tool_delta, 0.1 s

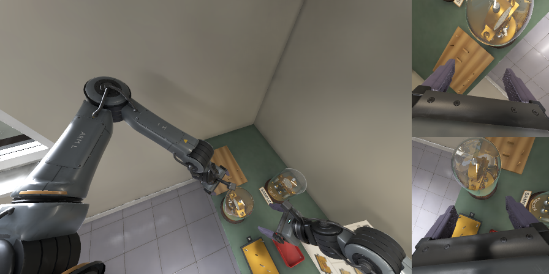R 247 637 64, -40 86 31, 62 1 78, 94. L 64 644 206, 34 93 11, -60 30 -74, 94. Base. Camera 879, 0 81 59, 100 0 0

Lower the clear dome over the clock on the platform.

done
